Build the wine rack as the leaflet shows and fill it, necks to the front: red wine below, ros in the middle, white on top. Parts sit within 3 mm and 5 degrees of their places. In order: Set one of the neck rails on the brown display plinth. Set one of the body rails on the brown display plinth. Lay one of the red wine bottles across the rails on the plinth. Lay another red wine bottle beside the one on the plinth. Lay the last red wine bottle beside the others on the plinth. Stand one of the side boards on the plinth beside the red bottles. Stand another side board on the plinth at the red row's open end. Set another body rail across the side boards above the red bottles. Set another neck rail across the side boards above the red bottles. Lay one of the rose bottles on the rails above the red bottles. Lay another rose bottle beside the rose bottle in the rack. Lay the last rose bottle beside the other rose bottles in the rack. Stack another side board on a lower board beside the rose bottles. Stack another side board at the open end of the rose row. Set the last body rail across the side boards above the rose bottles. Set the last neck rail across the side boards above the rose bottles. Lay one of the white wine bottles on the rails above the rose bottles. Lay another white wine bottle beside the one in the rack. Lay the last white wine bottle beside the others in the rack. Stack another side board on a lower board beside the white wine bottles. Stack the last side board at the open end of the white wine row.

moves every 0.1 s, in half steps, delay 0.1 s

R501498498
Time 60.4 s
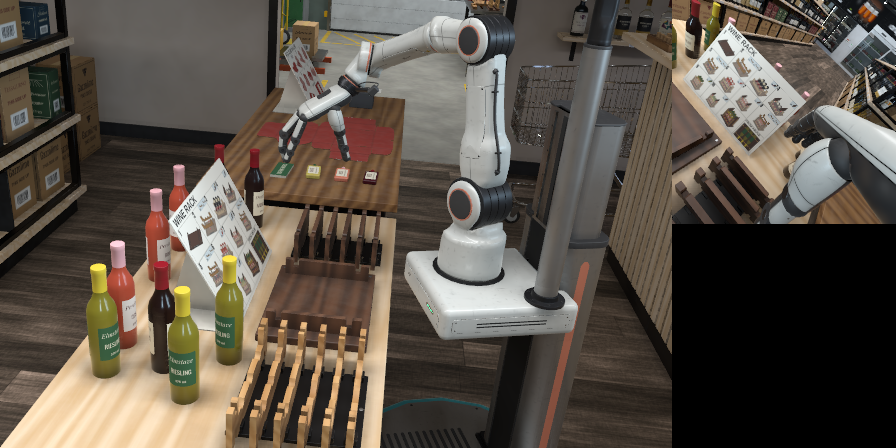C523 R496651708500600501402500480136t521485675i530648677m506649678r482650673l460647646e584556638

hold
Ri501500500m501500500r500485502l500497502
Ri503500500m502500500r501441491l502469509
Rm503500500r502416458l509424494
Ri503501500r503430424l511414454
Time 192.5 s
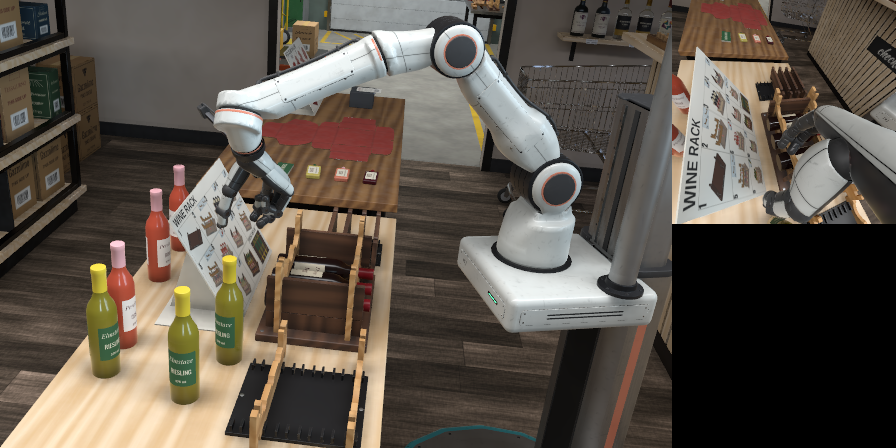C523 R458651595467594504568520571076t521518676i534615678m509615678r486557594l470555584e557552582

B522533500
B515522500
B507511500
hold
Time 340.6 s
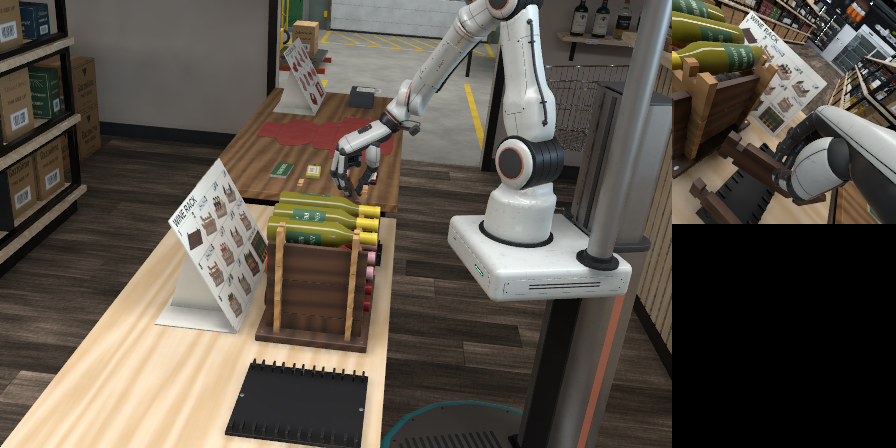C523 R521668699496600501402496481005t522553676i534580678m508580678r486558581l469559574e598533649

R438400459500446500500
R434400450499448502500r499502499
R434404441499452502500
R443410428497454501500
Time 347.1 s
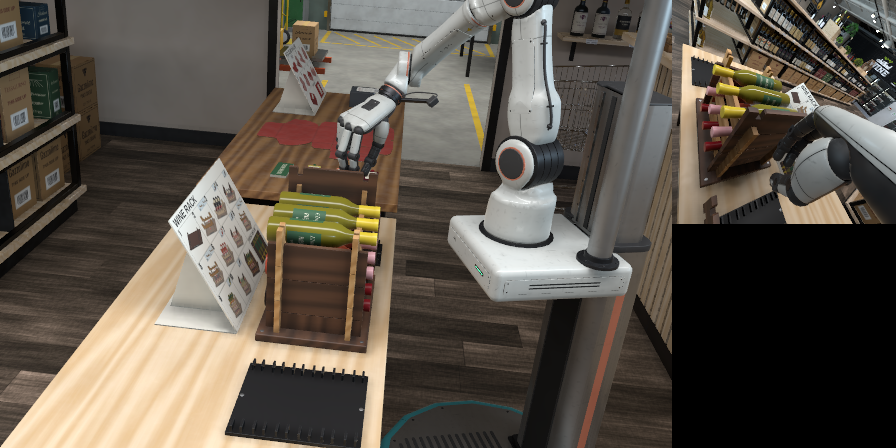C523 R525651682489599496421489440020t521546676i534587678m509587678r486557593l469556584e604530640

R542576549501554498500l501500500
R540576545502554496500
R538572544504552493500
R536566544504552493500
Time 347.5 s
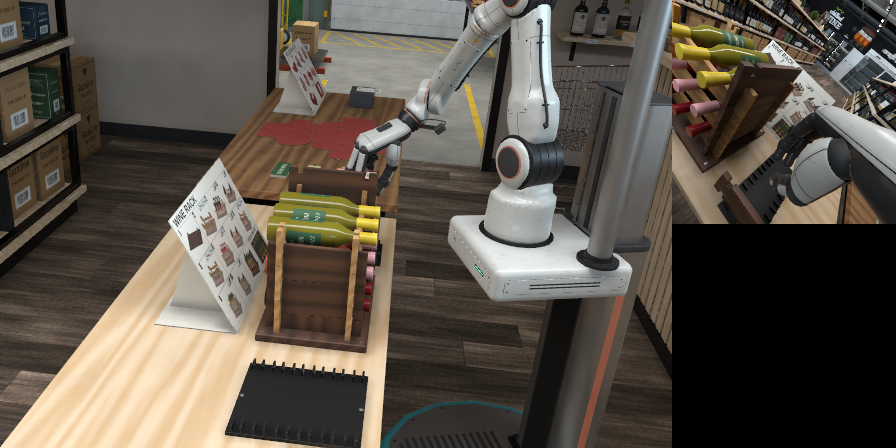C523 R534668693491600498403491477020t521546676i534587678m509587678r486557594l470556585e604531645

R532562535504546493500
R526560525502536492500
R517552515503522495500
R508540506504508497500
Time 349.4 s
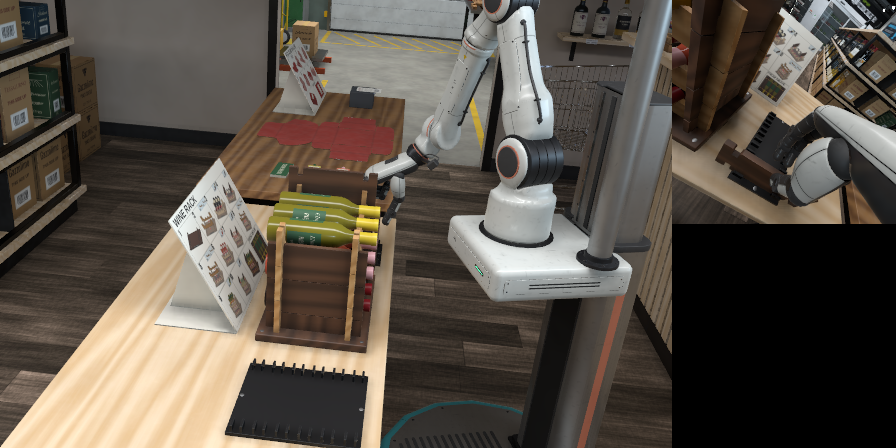C523 R542691701497600500401497510020t521546676i534587678m509587678r486557594l470556584e598537659

R501522498t500502500i500499500m500499500
R501520498t500503499i500497499m500498499r500500499
R500518500t500502500i500497500m500498500r499500500
Rt500504500i500495500m500496500
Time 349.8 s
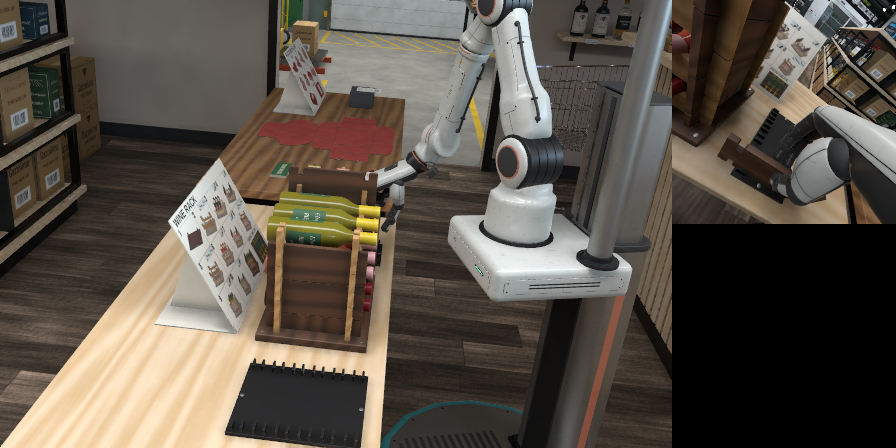C523 R542696701497600500401497510018t522547676i534586678m509586678r486557594l470556584e596539664

R501502498t500502501m500496501
Rt500503500i500494500m500495500
Rt500504500i500497500m500495500r501500500
Rt499500500i500500499m500494500
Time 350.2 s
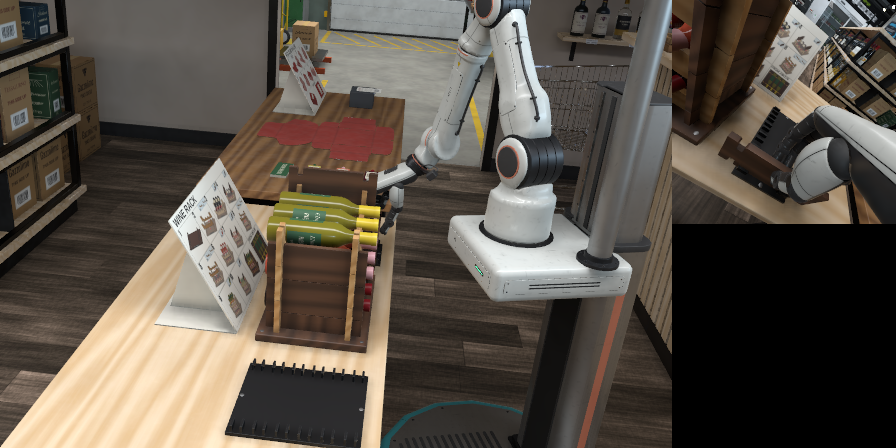C523 R542698701497600500401497510011t522550677i534581678m509582678r485557594l470556584e596540665

Rt500508497i499495498m500497498
Rt502524492i497487496m499491495r500501497l500500497
Rt504538484i496481493m499485491r500500496l501500496
Rt505541482i496480492m498482490r500500496
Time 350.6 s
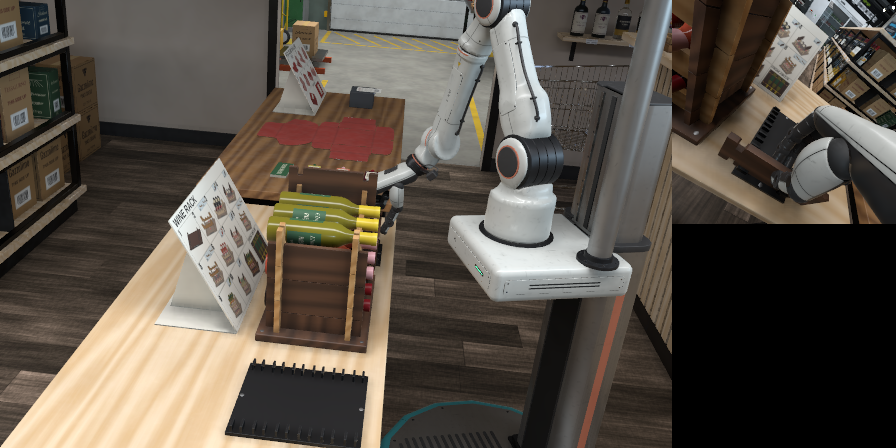C523 R542698701497600500401497510007t521551676i534579678m509579678r486557593l470556584e596540665

R500496500i496479491m498481490r500500496l501501496
R500480500r499500496
R501462498r499500496l501501497
R502452496t505540482i495479491r500501496l500501497
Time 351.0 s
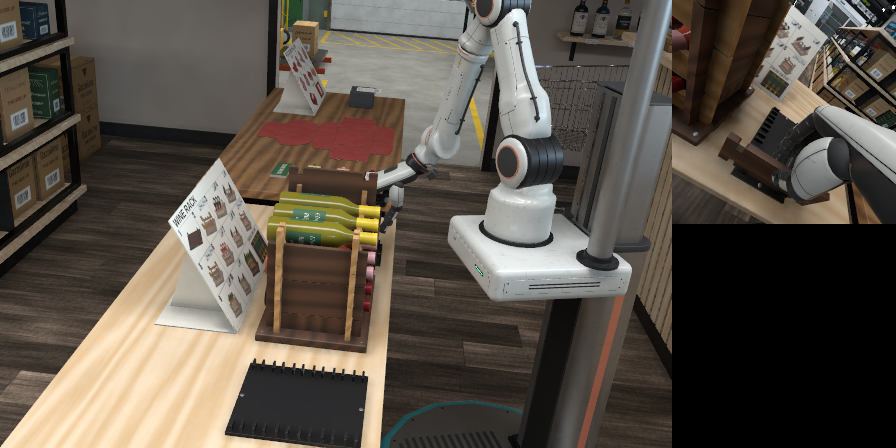C523 R542696701496600500401496510005t521552676i534578678m507579677r486557587l470557579e596539664

R501446498
R496436498499498502500r500501496l500501497
R496428495499494502500
R492412489501486503500r499501497l500501497
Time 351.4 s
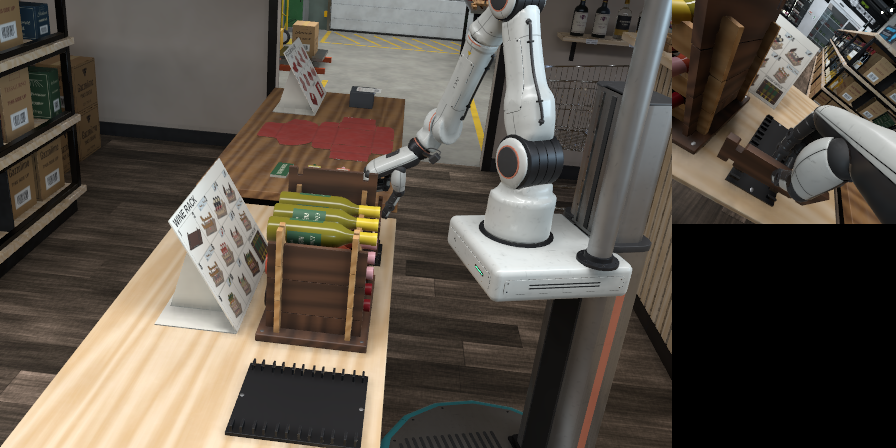C523 R542684701496600501401496510005t521552676i535578678m507579678r486558583l470558575e602534653

R487396482501478503500
R490390472499470502500i494478491r499502498l500501499
R494390463496462498500
R496388455497458496500
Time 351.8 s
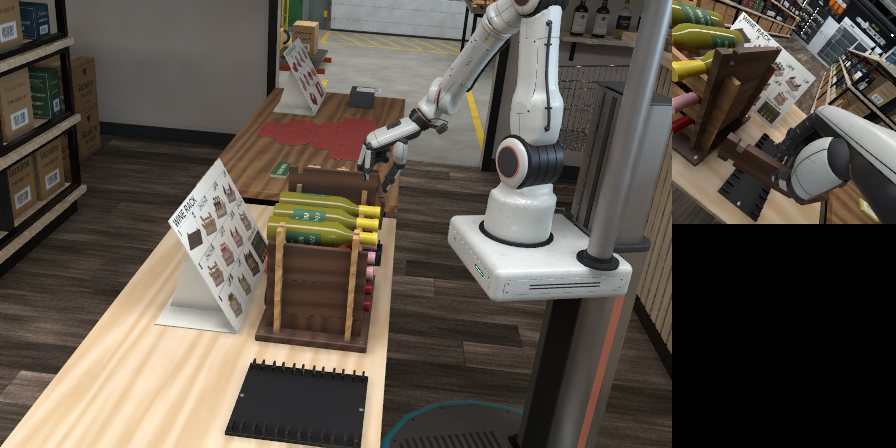C523 R539662697493600502400493494005t521552676i534578678m507579678r486559580l469559573e610529636

R495386448497458494500
R492388442497460494500
R487390439496460495500
R480398431495462497500
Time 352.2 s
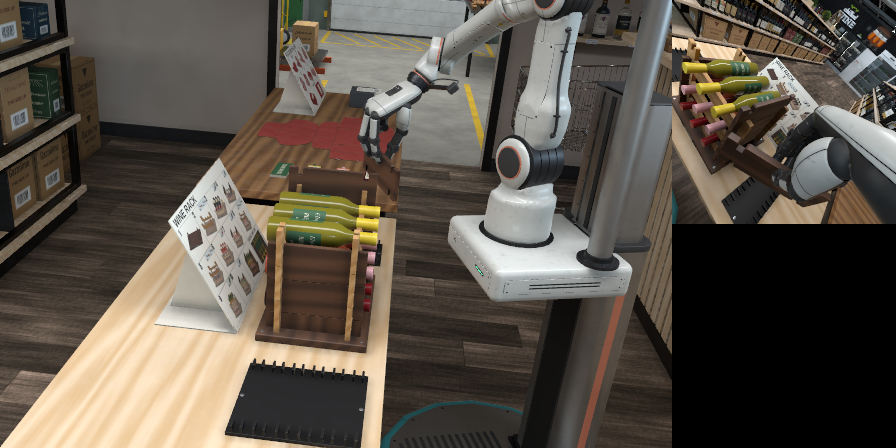C523 R538637686496600501407496464005t521552676i533579679m507579677r485560580l469559573e617528622

R474406421495464497500
R468418409494464499500
R464434400496462500500
R460456391496462500500
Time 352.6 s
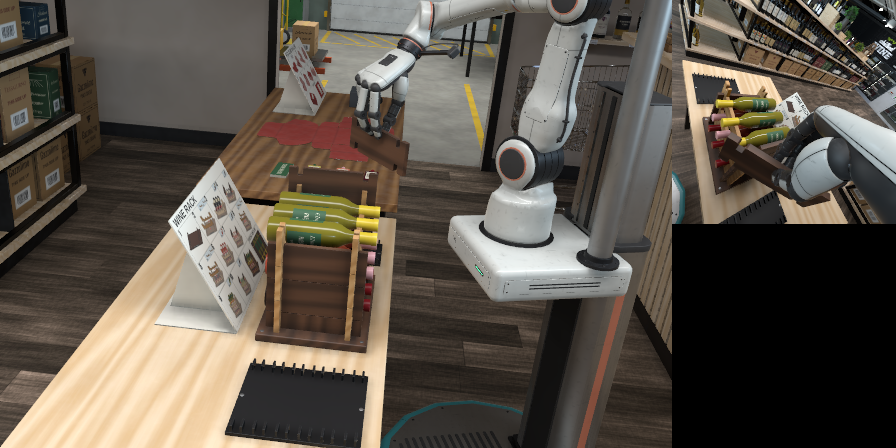C523 R533617669497600499420497439005t521552676i533579679m507579677r485560580l469559573e623529616

R457476383495464502500
R456498380495466502500
R457514383495466502500
R455530387495468502500
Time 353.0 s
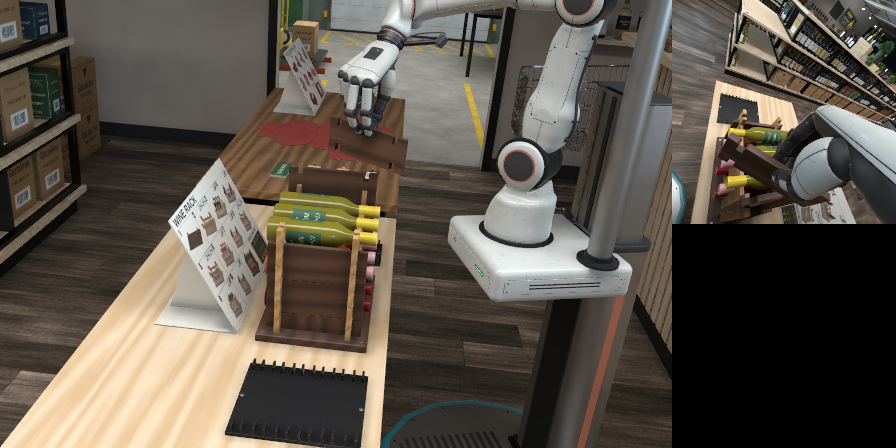C523 R524611644498600499440498420005t521552676i533579679m507579677r485560580l469559573e626529618

R453540390494470503500
R450550393493468501500t504539483i496477490r500502499
R449550399493468501500
R447534398495470502500
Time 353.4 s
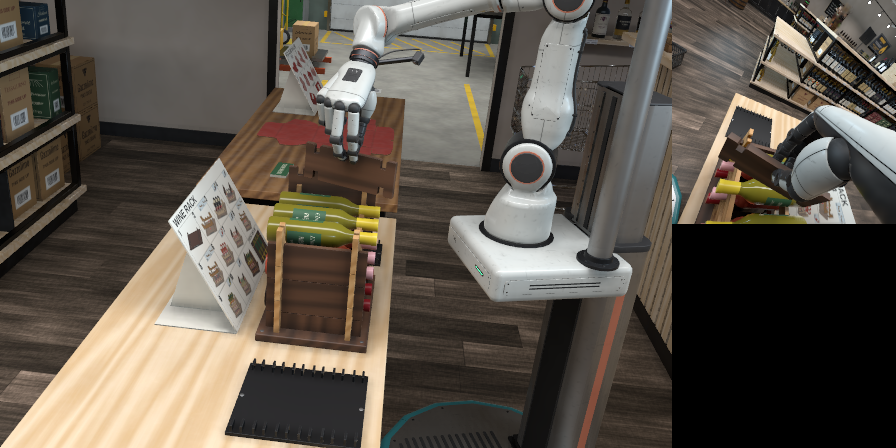C523 R514620619500600497461497408005t521552676i533578678m507579677r485560580l469559572e617528625

R450510397498470504500
R459496406500472504500
R470494423498478504500
R483508455496488503500
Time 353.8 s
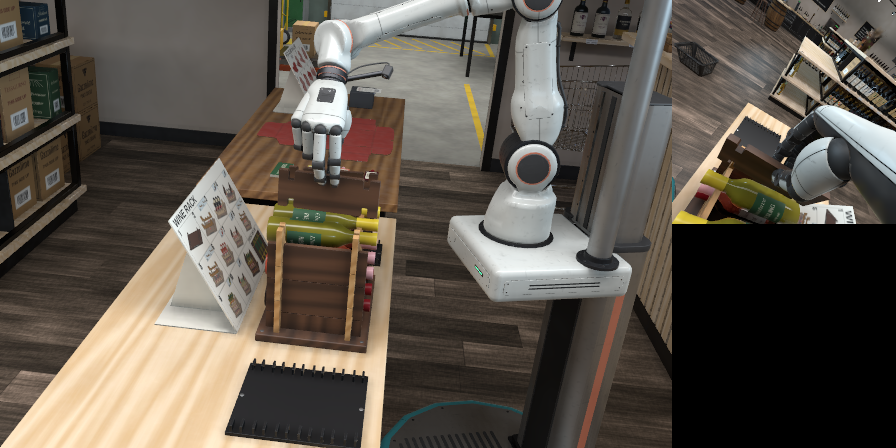C523 R503624598501600498483498401005t521552676i534578678m507579677r486561579l469559572e602529626

R493522483496494503500
R501518498
hold
R502498501
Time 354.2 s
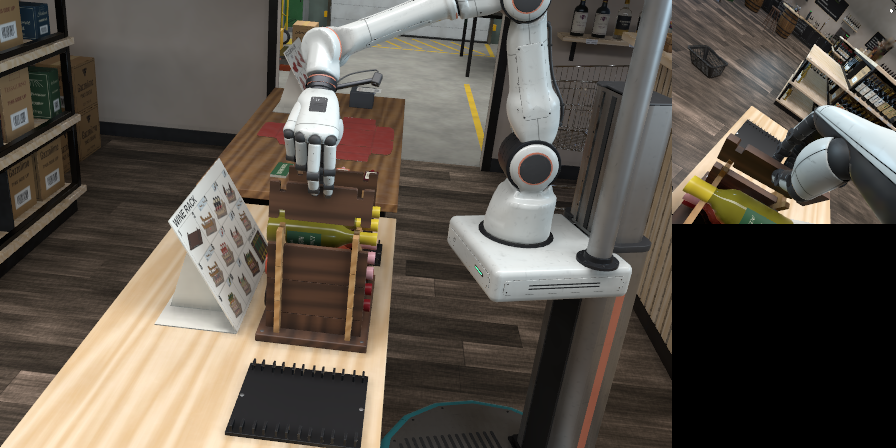C523 R501628592500600497490497401005t521552676i534578678m507579678r486561579l469559572e597530626

hold
Ri495477489m500482491
hold
hold
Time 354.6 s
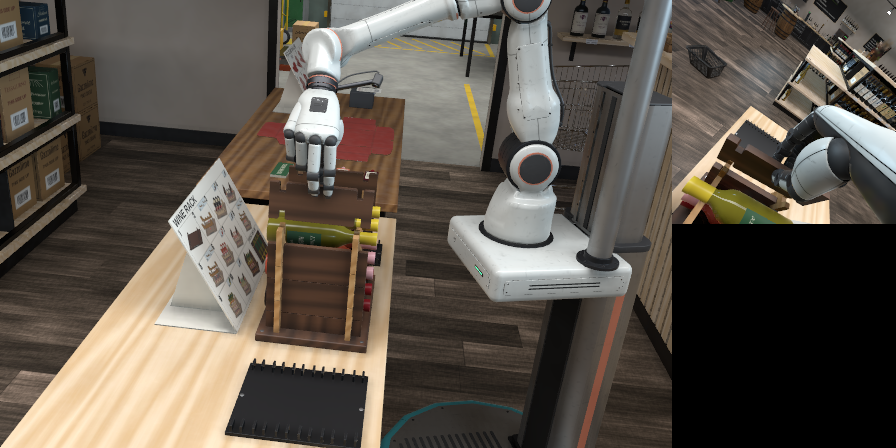C523 R501628592500600497490497401005t521552676i533578678m507579678r486561579l469559572e597530626

R504496502
hold
hold
hold
R500512500502504501500
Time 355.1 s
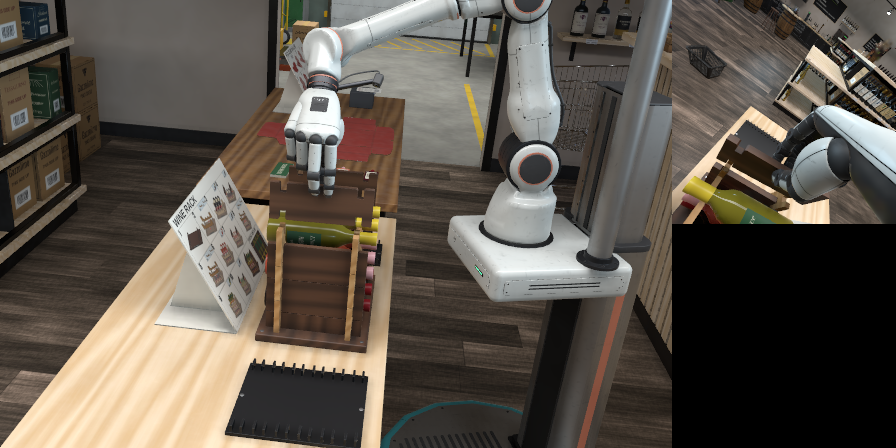C523 R501627592500600497490497401005t520552676i533578678m507579678r486561579l469559572e597530626

R499526497503508499500
R499530497
R500526500500502500500
R502524501
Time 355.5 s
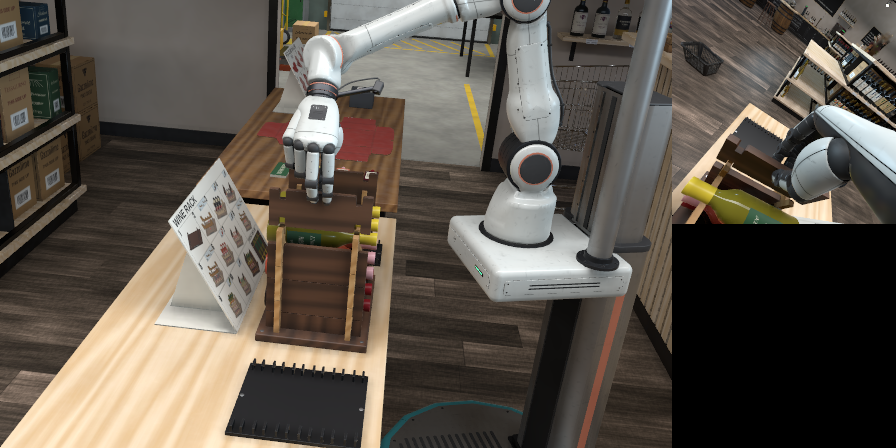C523 R501632591501600498486498401005t520552676i533578678m507579678r486561579l469559572e596530626

R504524502
R504524502
R502524501
R502522501
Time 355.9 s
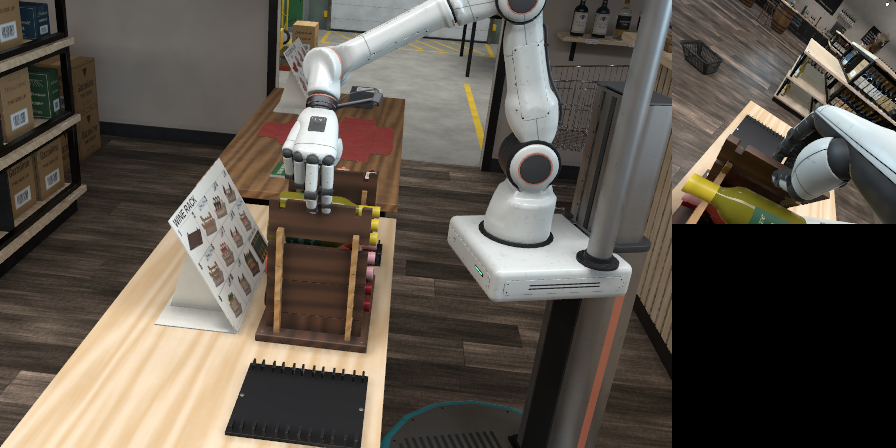C523 R501638591501600498486498401005t520552676i533578678m507579678r486561579l469559572e594531626

R502520501
R502512501
hold
hold
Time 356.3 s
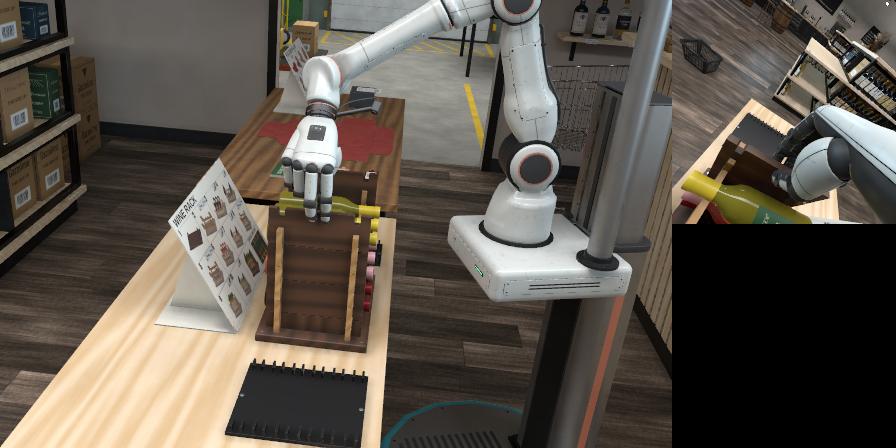C523 R501642591500600498486498401005t520552676i533578678m507579678r486561579l469559572e592531626

Rt502521493i498488495m501491496
Rt501500500i500499500m500499500
Rt500499500i500501500m500501500
Rt500499500i499502500m499502500
Rt500499500i499502500m499502500
